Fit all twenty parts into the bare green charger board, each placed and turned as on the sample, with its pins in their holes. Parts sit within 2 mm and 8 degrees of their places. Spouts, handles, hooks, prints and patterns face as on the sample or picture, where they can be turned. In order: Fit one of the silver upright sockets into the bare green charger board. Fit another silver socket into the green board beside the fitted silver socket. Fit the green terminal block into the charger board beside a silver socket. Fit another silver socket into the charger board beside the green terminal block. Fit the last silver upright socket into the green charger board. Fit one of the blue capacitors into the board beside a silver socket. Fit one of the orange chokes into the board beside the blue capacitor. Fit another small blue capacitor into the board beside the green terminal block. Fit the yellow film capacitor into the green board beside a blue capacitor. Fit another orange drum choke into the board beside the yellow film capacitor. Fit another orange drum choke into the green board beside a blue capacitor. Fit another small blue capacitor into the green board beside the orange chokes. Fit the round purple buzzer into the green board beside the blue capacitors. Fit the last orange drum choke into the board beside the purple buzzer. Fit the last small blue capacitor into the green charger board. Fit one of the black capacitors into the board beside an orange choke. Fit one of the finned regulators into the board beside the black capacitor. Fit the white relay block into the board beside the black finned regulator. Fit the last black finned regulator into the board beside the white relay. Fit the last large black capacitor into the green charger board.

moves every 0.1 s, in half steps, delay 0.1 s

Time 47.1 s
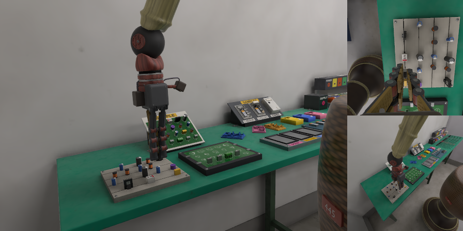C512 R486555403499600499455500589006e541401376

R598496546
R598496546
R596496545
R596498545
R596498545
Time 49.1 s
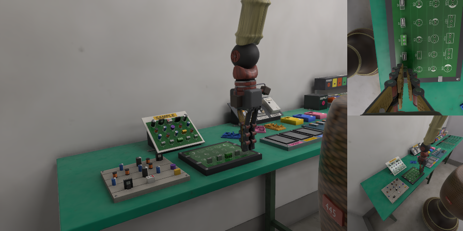C512 R552566436500600500456500590006e572400401

R501504498
R501504498
R501504498
R502506496
R502508496
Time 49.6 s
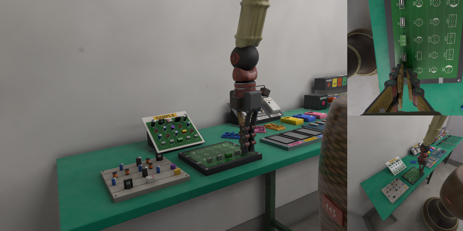C512 R552568436500600500456500590006e572402402

R501498498
hold
hold
hold
hold
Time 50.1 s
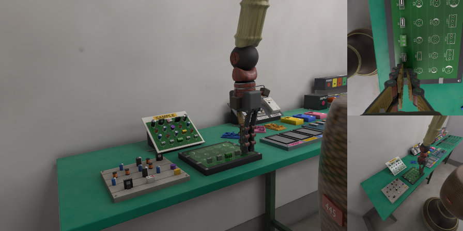C512 R552568436500600500456500590006e571402402

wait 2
R504496497
R504494497
R504496497
R501500498
R501504498
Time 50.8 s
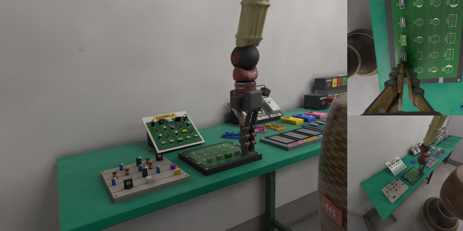C512 R552567436500600500456500590006e572401402

R501508498
hold
hold
R503496499
hold
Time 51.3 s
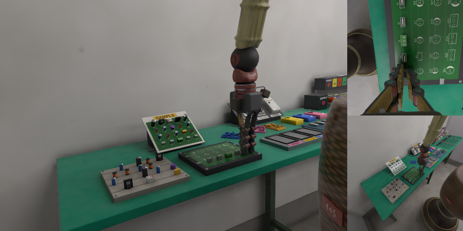C512 R552569436500600500456500590006e571402403

hold
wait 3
R503496499500500500510
R503496499500500500507
hold
hold
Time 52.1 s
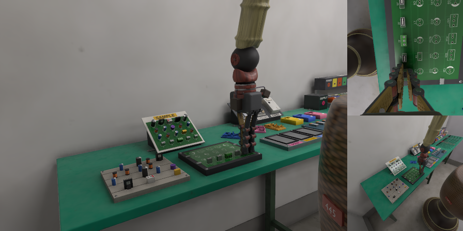C512 R552569436500600500456500590006e571402403

hold
hold
hold
hold
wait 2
R502498496
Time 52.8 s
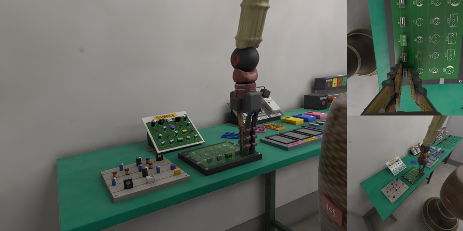C512 R552568436500600500456500590013e571402403

hold
hold
R501494498
R501484498
R501472498
R499456497
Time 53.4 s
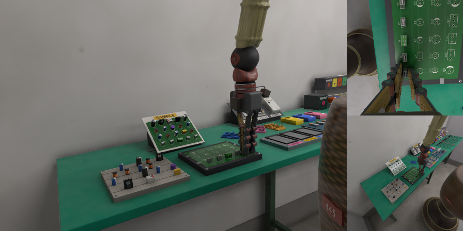C512 R552568436500600500456500590013e572401402

R491446496500500500507
R469454487
R443470481
R419484474
R408490470
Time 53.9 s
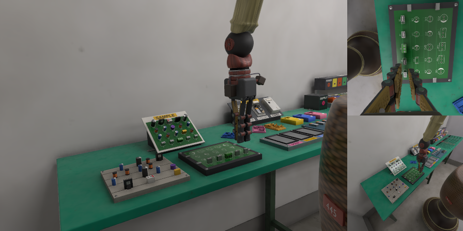C512 R545557434500600500456500590016e571395395

R405496467
R405498467
R405498467
R403496466
R402496468
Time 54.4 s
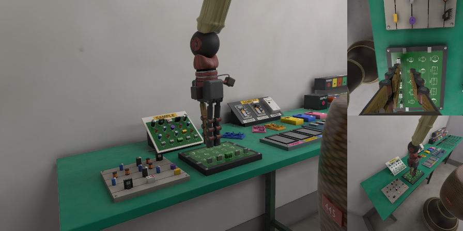C512 R519557425501600500456500590020e557397389

R402498468
R405500467
R406504469501502503500
R418514471
R434522476499500502500
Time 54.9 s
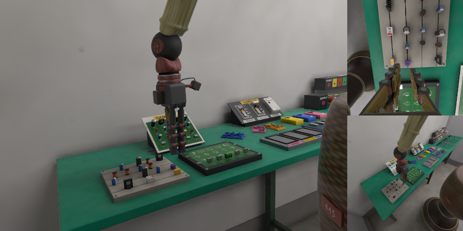C512 R493557417501600500456500590020e544403383

R459526484
R479528492
R495522496
R499510497
R501502498
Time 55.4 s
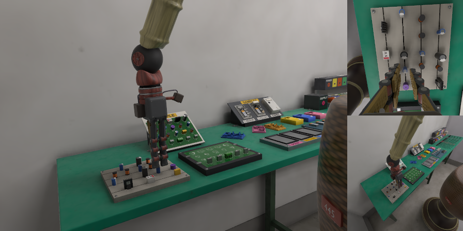C512 R482564413501600500456500590020e535410383

hold
hold
hold
R503504499
R503512499
R501514498
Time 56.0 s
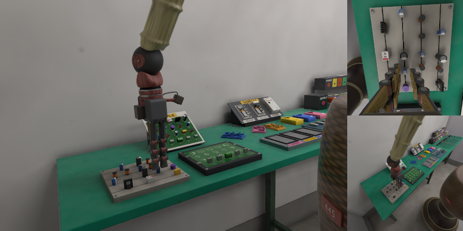C512 R482566413500600500456500590020e535411383

R501512498
hold
hold
hold
R502498496500498500487
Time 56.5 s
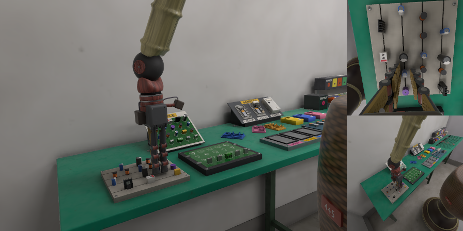C512 R482569413500600500456500590020e534413384

R501498498
R501498498
hold
hold
hold
